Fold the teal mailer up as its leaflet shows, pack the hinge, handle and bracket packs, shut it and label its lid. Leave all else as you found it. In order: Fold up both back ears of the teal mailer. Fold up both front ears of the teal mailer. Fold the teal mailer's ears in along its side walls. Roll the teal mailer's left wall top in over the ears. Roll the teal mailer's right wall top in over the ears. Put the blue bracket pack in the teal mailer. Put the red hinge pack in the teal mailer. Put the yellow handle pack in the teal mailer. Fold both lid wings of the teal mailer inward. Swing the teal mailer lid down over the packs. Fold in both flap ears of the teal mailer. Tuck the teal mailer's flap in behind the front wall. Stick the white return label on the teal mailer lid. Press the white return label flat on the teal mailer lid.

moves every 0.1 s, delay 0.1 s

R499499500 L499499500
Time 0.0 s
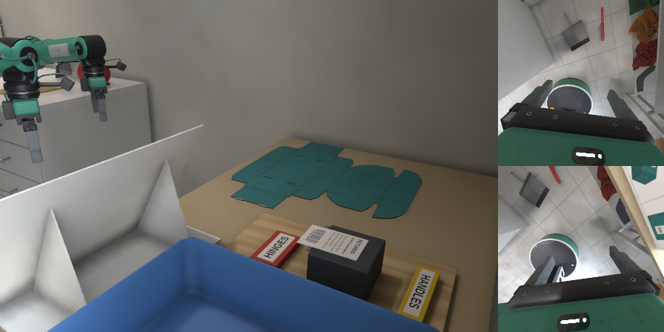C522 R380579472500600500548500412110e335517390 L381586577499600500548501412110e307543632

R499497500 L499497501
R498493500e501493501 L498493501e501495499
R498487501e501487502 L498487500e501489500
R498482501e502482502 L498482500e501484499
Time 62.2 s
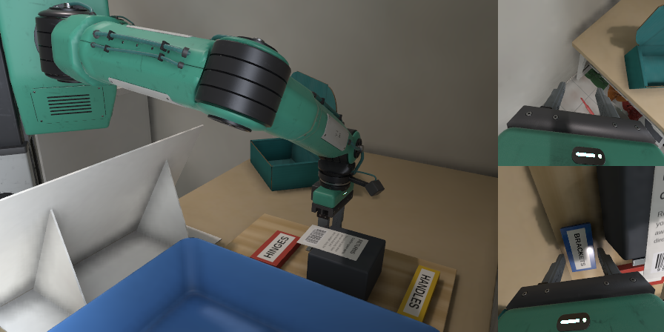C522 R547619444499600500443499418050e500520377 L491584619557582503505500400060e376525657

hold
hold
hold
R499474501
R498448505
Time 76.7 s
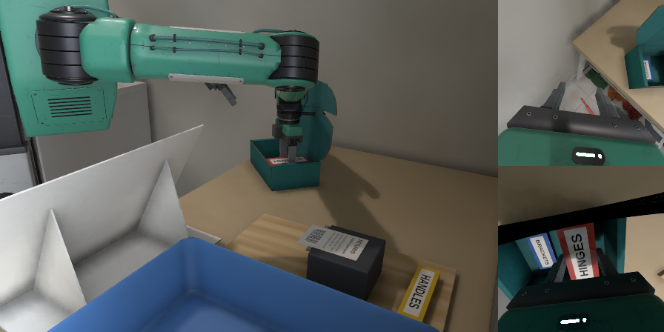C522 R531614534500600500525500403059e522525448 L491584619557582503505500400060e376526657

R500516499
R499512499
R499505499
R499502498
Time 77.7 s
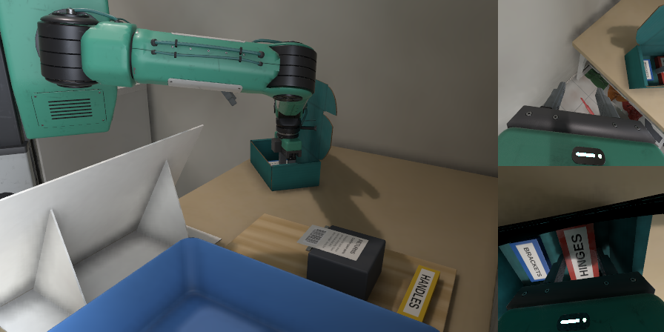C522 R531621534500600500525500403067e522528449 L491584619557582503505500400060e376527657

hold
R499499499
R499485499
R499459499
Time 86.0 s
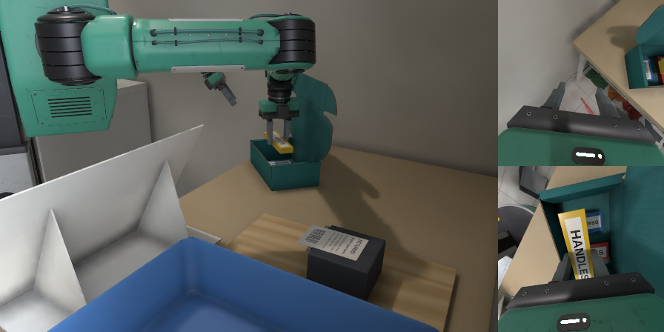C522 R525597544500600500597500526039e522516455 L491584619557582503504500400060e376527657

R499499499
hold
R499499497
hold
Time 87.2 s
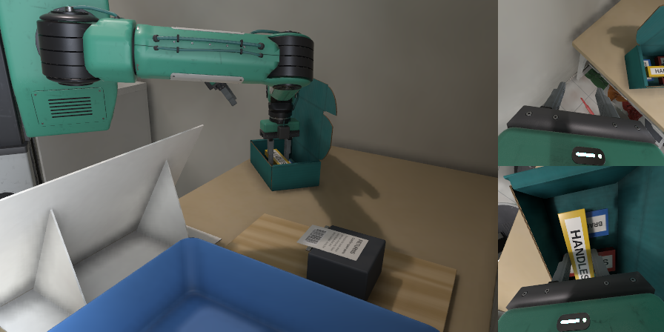C522 R526614543500600500597500526039e521525456 L491584619557582503505500400060e376527657

R500509499e499506504
Re499504502
hold
hold
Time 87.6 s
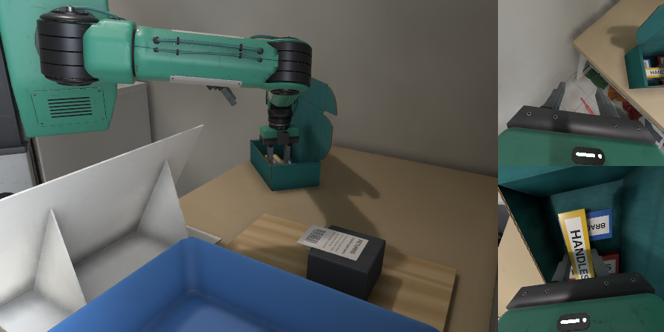C522 R526617543500600500597500526039e521527457 L491584619557582503505500400060e376526657

hold
hold
R499499499500500500513 L508498492500502498496
R499495499 L516498486500504496500
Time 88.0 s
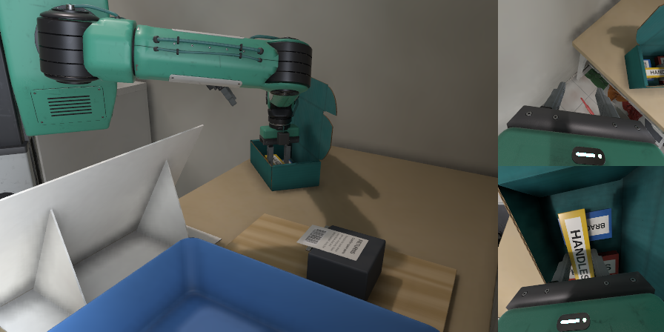C522 R526617543500600500597500526043e521527457 L492584618558581502504500400056e377527657

R499475499 L520498482500505496500
R501453497501500500500e504474492 L519498483500504496500
R504446491503502499500e504469482 L519498483499504495500e518509499
R506453484505505499504e504476471 L519498483499505495500
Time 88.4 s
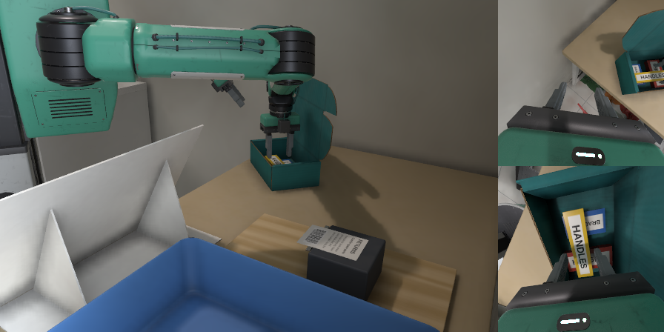C522 R526602542501600501597499525052e522518452 L500584612563578498497499400056e384531657

R510466481511512497500e503484460 L520496483500505495500
R512481480517518496500 L519499482500505496500
R514488478519521495500 L519499482500504496500
R516489475520521495500 L519497483500504495500
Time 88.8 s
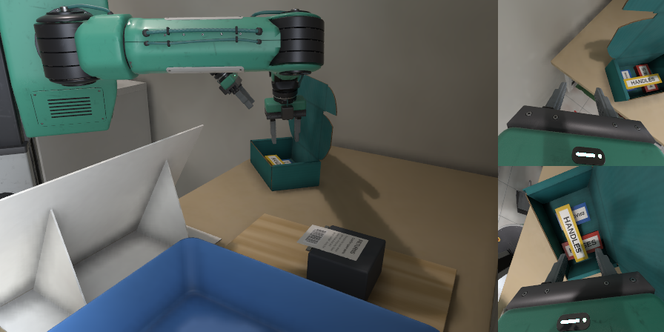C522 R531591534509597521600491501056e522514432 L509583605568573493490499400056e392533656

R516490473520521495500 L519498483500505495500
R517491471520521495500 L519498483499505495500
R518491470520521494500 L519498483499505495500
R518490469520521494500 L519498483500505495500
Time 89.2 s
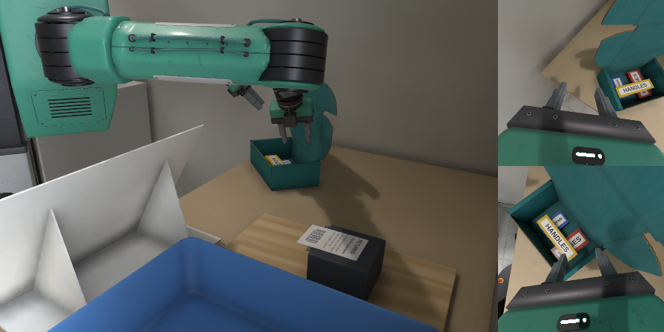C522 R540587521529585545592488464056e518518409 L518583597572568486482499402056e399536654

R518490469520521494500 L519498483500504495500
R518490469520521495500 L519498483500504496500
R518490469521521495500e477521461 L519498483499505496500
R517490471519520495500 L517498485499504495500
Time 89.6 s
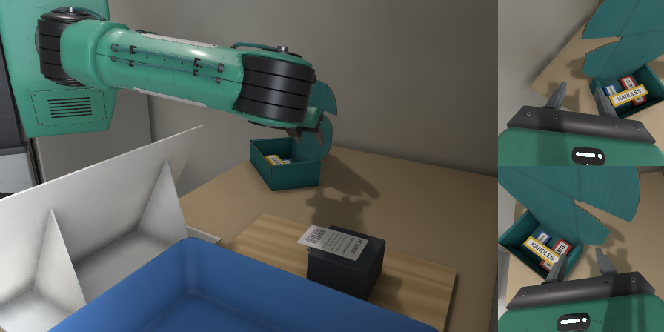C522 R546583510547569555579495438056e508526389 L526582591575564482476500403056e406539651

R510493481512513496500 L510499491500503497500
R503497493 L503499496
hold
hold
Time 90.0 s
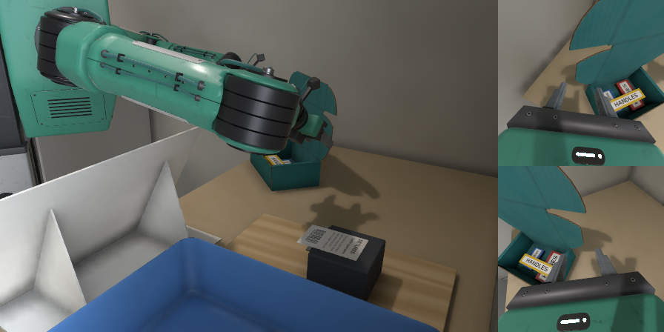C522 R549582505555562556571500430056e504530384 L529582588576562480474500403056e409540650

hold
hold
L498499500
L498499500
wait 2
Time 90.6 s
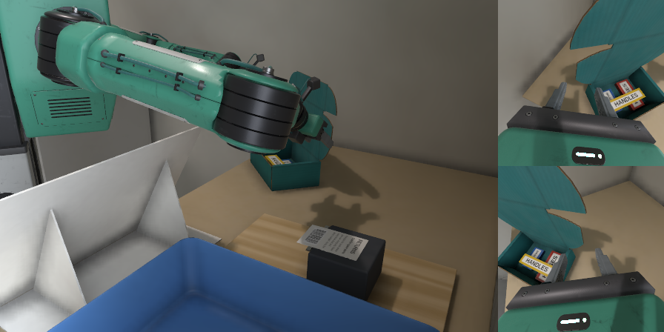C522 R549582505555562556571500430056e504530384 L528582588576562480474500403056e409540650

Re503494503
Re505486504 Le502498500
R499499500e506480505
R499498500e507476508
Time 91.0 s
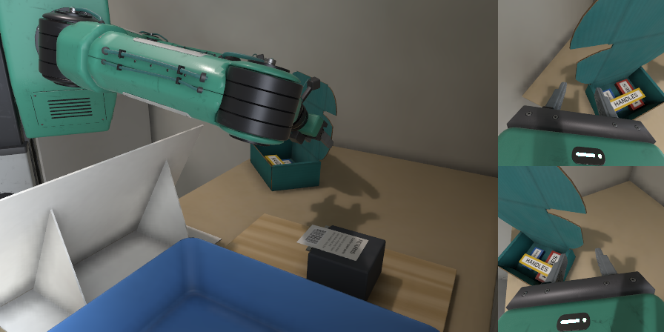C522 R549582505555562556571500430056e506525385 L528582588576562480474500403056e409540650

Re507476509
Re507476509
R499499500e506475510
Re505480509
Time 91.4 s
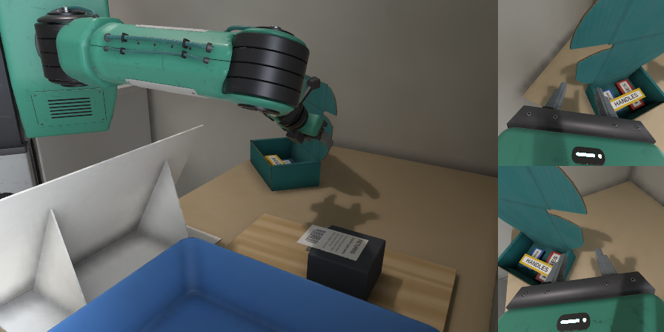C522 R549582505555562556571500430056e508515388 L528582588576562480474500403056e409540650

Re503489506
hold
hold
hold
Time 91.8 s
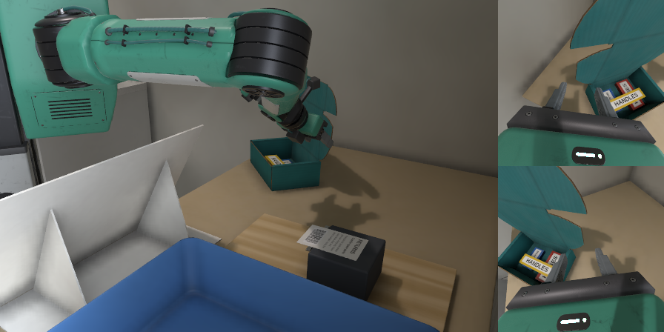C522 R549582505555562556571500430056e508512389 L528582588576562480474500403056e409540651

hold
R507499516e510498517 L512499493
R515499530501500499500e517498532 L525499486
R516500531 L527500486
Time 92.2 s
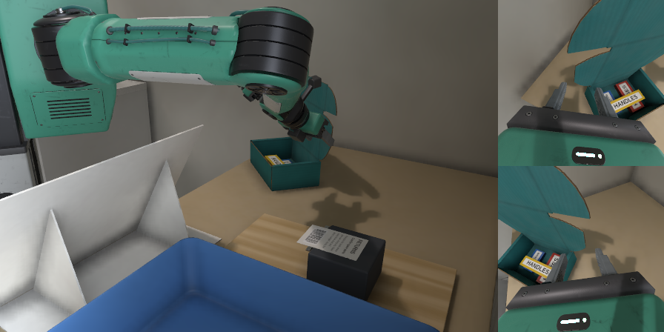C522 R552582511555561556571500430056e512511395 L533582586576562480474501404056e414541648

R510500521 L518501489
R496497510 L502498489500500499500
R483497502 L488496488
R478498500 L481497488
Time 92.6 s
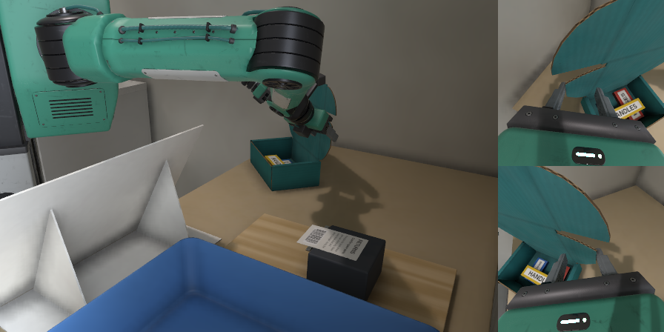C522 R553582517556561556571500429057e514512400 L536582582576562480474501403057e418542646

R477498503 L482498485
R477499507 L485499482
R478499510e504501509 L487498480
R483497509 L491497483500498503500
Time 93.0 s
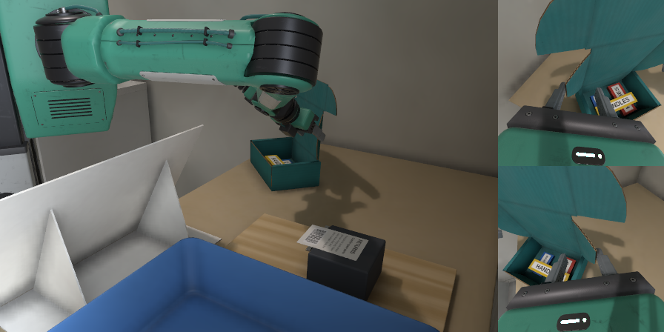C522 R543582519556561556571500429057e515514401 L529582575576562480475500403057e416545647

R489496508 L496496487501495507500
R493495508 L500495489502494509500e525491491
R494495507 L501494489502493509500
R494496506 L500495492502493509500
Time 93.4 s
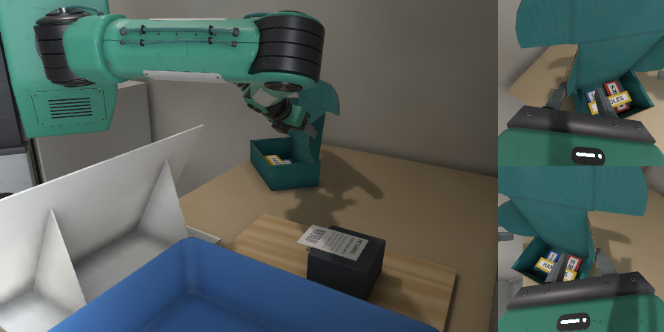C522 R541580522556561556571500430056e516513404 L529581571570570488483500402056e424542643

R494497505 L500497495501493509500
R494498505 L500498497501493509500
R495499505 L500498497501493509485
R496499505 L500498498501493509500
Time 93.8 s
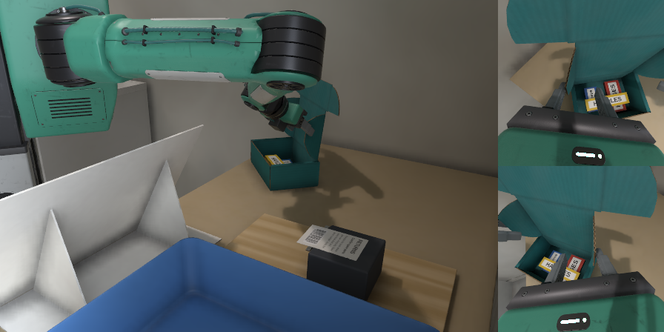C522 R539580524556561556571500429057e517513406 L529581570561579496493500400042e432540640

R496499505 L500498499500493509500
R496499505 L500498499500493509500
R496499504 L500498499500493509486
R497500504 L500498499500493509500
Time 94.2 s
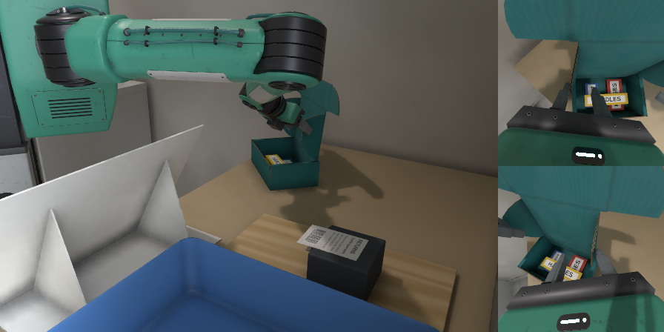C522 R538580526556561556571500429057e517514408 L530580570548587502504500400028e438538636

R497499504 L500499499499493508500
R498499503 L500499500499492508500
R498499503 L500499501499492509488
R498499503 L500499500499493509500
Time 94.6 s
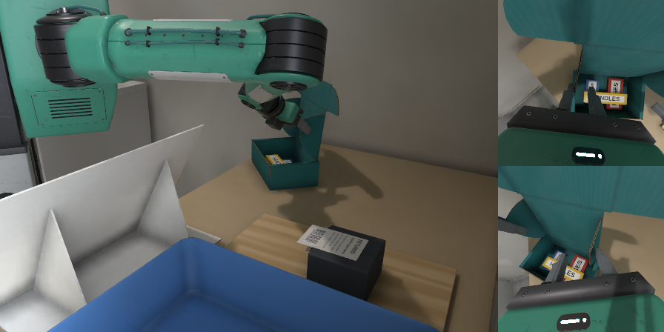C522 R538580527556561556571500430057e518514409 L530580570538592506514500401016e443537632

L500499499498493509500
R499499502 L499499500498493509500
R499499502 L499499500498494508484
L499499502499496505500
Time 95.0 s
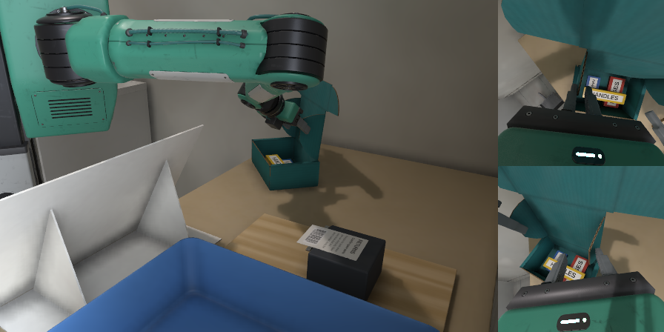C522 R538580528556561556571500429057e518514410 L530580570525597507524500403002e447536629

R498500501 L498499502500499501500e502497499
R496501500 L496501502501500497500e497499503
R494502499 L493502500502500494500e494502505
R490504498 L490504498503500490500e490504508
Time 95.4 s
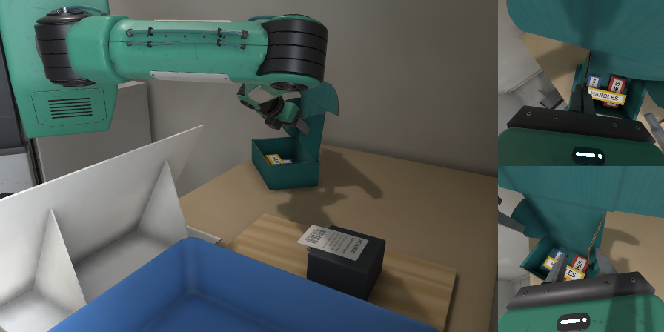C522 R537580527556561556571500430056e518515410 L529581571529596507525500403002e446536630

R487506497 L488506497504500486500e486508510
R487508497500502500500 L487508497505500484500
R488509498500504500500 L487508497506500484500
R488510499501506499500e503512511 L488509497506501484500e492507503
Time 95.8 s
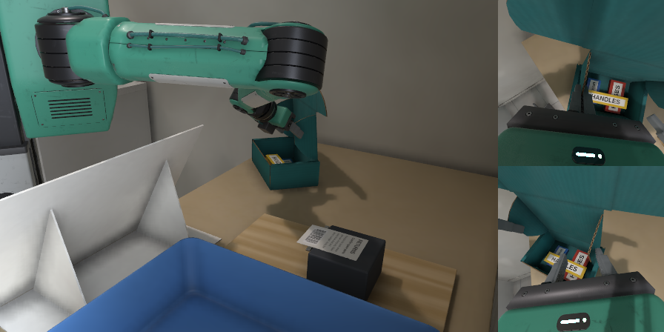C522 R531584526558561554568500427056e518518411 L524585570551585513526500403002e439540635

R489510499502509498500 L489510497506501484500e487514505
R490512499502511498500 L490511497506501483500e486519503
R491512500501511498500 L490512497505500483500
R492513500501511498500 L491513497506500484500
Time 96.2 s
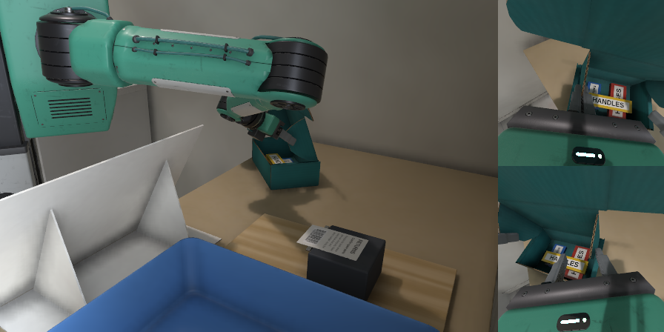C522 R528589526566558547558500418056e520525418 L520589569569570518526499403002e432547637

R493513500501511498500 L492513498506500484500
R494515500501511498500 L493514498506500484500
R495514500501510498500 L494513498506500485500
R496509500501506499500 L496509498504500490500
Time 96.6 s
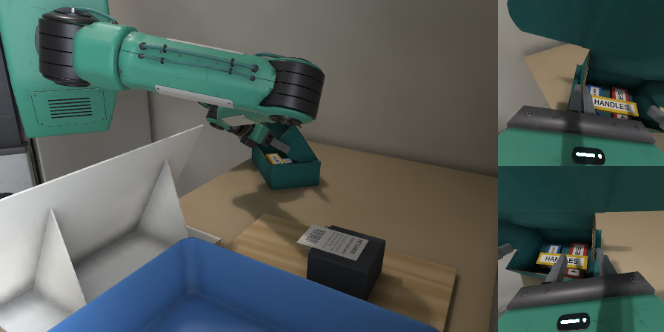C522 R526595526575556536543500410056e520534426 L517595568584550522525499403002e427556637

hold
hold
R499499499 L500499499
R496496498500500500484
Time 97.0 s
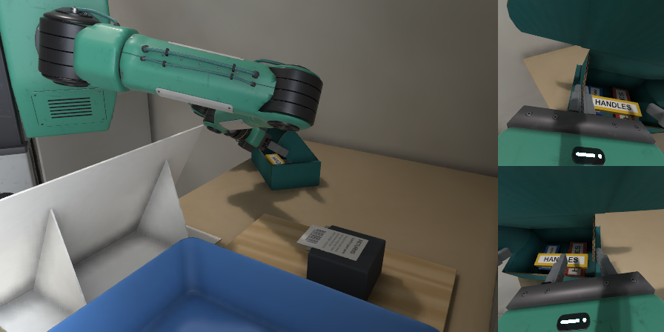C522 R526596526575555535543500410056e520535426 L517595568585549521525499403002e426557637

R482479495500499501500e502488499
R466461491499497502506e503480497
R457452487495489508500e502465484
R457453486491482514500e500453472
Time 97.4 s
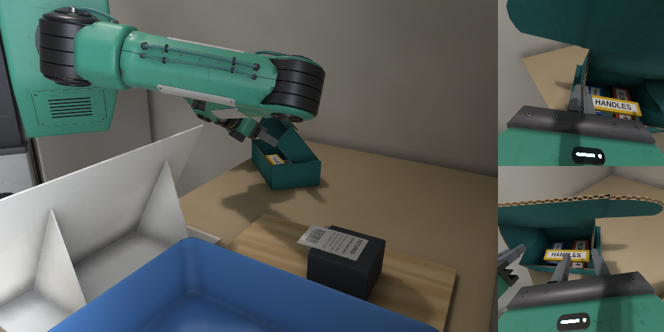C522 R514583523570560538549500413052e521527424 L517596568585549521525499403002e426557637

R470455486487481519500e496444468 Le504498499
R486458488483483521512e493443471
R509458492482486518500e490446479
R529460495482488514500
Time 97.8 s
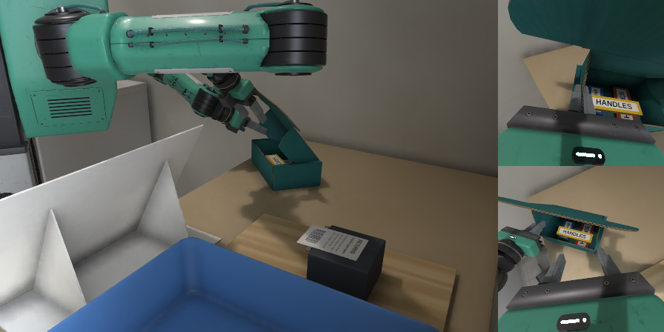C522 R508566518541584536569497427064e518504413 L517596567584549521525500403002e426556637

R544462496483490510500
R550468496483490508500
R543489496480489508500
R530509497478488507500
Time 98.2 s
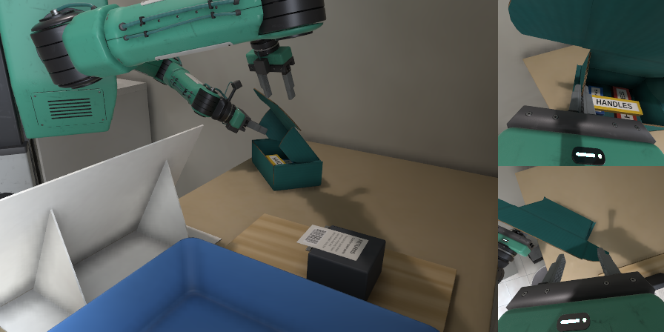C522 R529556516523596513581488443064e517495414 L517595568584549522525500403002e427556637

R509520497485492504500
R492520496494497501500
R489512495
R494504497
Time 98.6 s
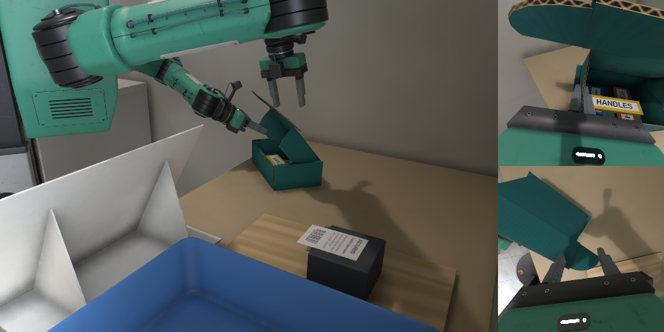C522 R529562515521598506584485448064e518496420 L517595568585548522525500403002e426557637

hold
hold
L499499500501500500520
hold
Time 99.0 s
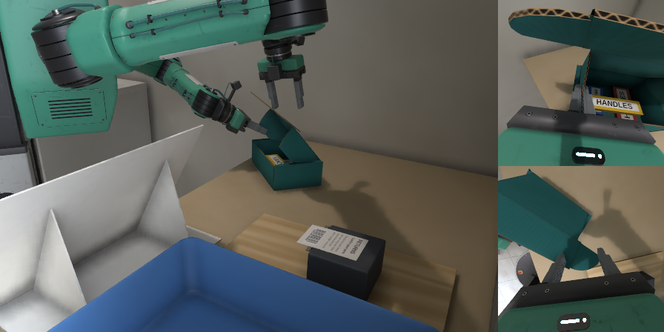C522 R529562515521598506584485448064e518496420 L517595568585548522525500403014e426557637

hold
hold
L497497499
L485483496
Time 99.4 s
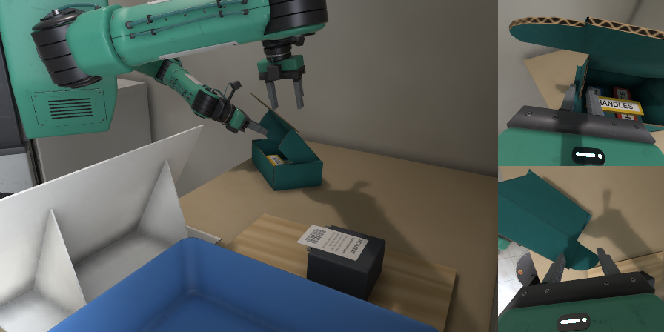C522 R528562515521598506584485448064e518496420 L516595567585548522525501403022e427557637

L473469493499501501518e495488508
L470467492499507505500e491477515
L474475492500515510500
L476479493500520513500
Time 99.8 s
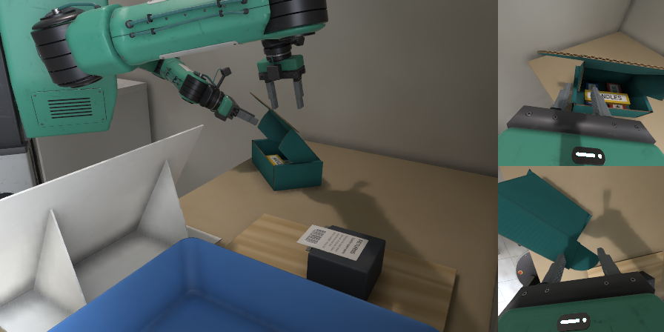C522 R528562515521598506584485448064e518496420 L506584565583554513515501401040e423549642

L477479494499521515512
L479476495500520517500
R498501499 L482474496501518519500
R492511496500499501500e501503500 L485470498502516521500e501452507
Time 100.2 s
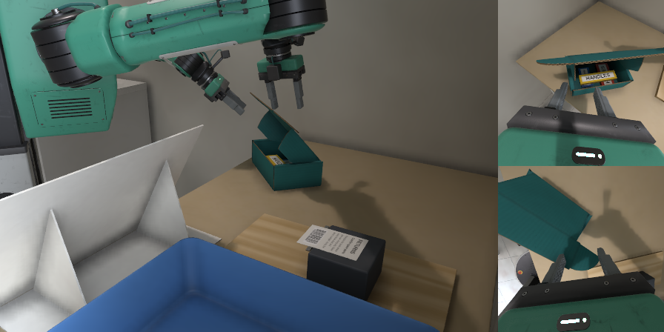C522 R528562515521598505584485448064e518496420 L497574563569572492486502401052e416532649

R484522493499498502500 L490469501504513522512
R480529492499498503500 L497477504510512520500
R478532492499499504500 L503489506517512516500
R479535492499500505500 L505499508521512514500
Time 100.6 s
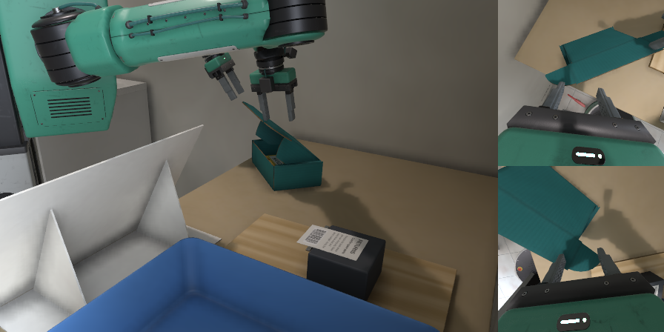C522 R521573513516599505586488450064e519501419 L496565565545589493467510406064e423517648

R480537493498500505500e503517505 L503506507520511513500
R481538494498500504500 L499522505513508514500
R483538496499499504500 L495538502505504515500e516511492
R485540496499500505500e503513503 L492549501499502515500e511518493
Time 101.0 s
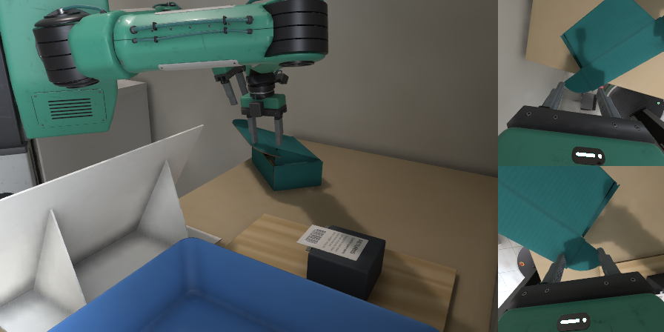C522 R513592510509600503587494450064e520509420 L496577567523597506451517414064e433515642

R487539496499500504500e502525506 L493553499497500514500
R491525498499500503500 L497555499497500513500
L502550500497500511500
L502531501498500506500
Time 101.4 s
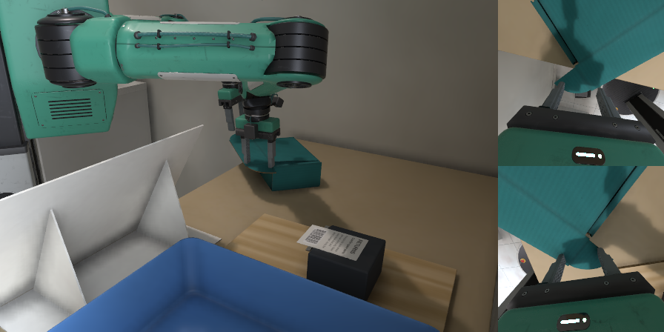C522 R510600510505600502587497450064e521516421 L495597567507600502449505414064e437526639

R500499499 L500510500
hold
hold
hold
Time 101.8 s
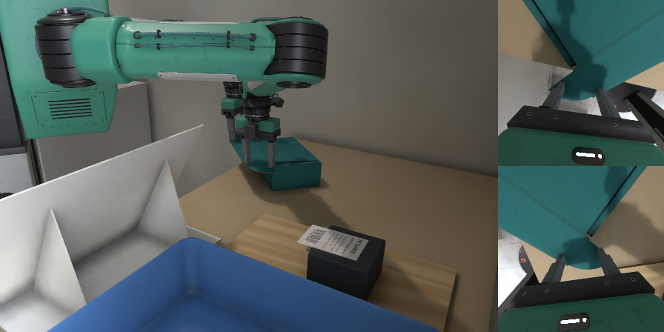C522 R510600510505600502587497450064e521516421 L495600567505600502449504414064e437527639

hold
L500499500
hold
L500499500
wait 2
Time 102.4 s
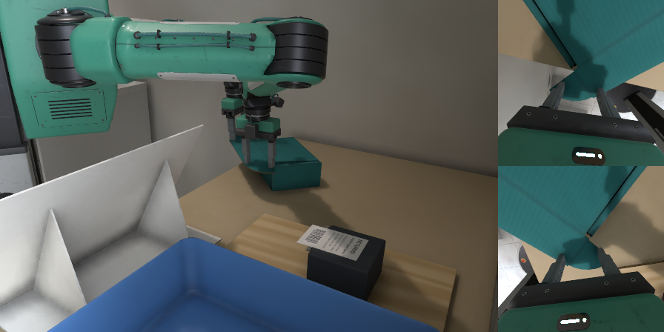C522 R510600510505600502587497450064e521516421 L496599567506600502449504414064e437527639

hold
R496503498498501507500 L499505499498501508500
R493506496496502514500 L498510498496502515500
R494506497495501518500 L498509498495501519500
R497504499495500519500 L498505499495500519500
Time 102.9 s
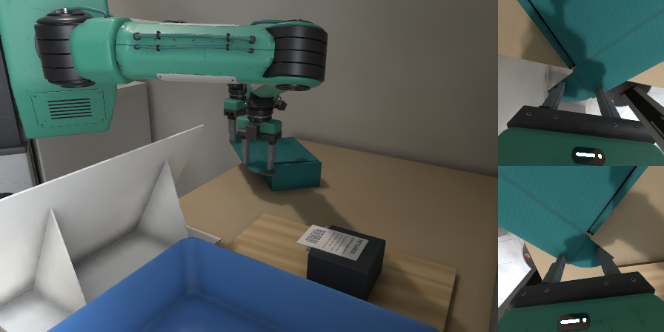C522 R508602509488599497585509449064e521519422 L495603567488599497448491415064e440530636

R497503499495500520500 L498503499495500519500
R497503499495500520500e501513511 L497504499495500519500e517507484
R497504501495500519500 L497504498495500520500
R497503503496500518500 L498503496496500518500
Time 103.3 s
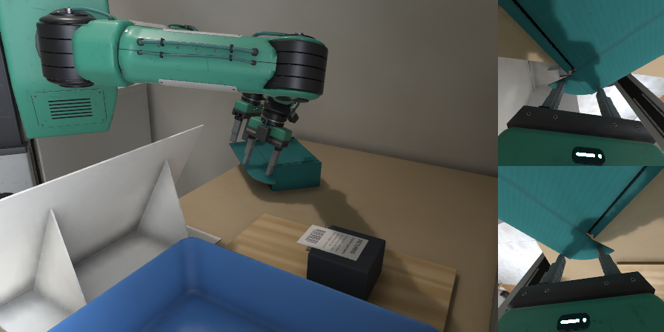C522 R508603509464593491581526448064e521524426 L495604567464593491453474416064e447532630

R495502506497500512500 L499502493497500511500
R495500508 L500501490499500504500
R496499509 L500500490
R496499509 L500499491
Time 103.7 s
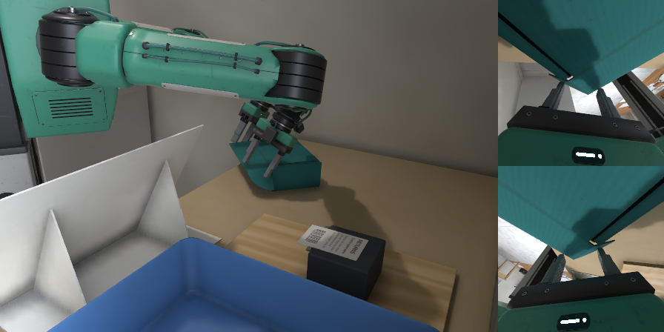C522 R507604512452587487577535446064e522527430 L495605564451587489457465417064e450535626

R497499508 L501498492
R498498507 L502497493
L501498495
hold
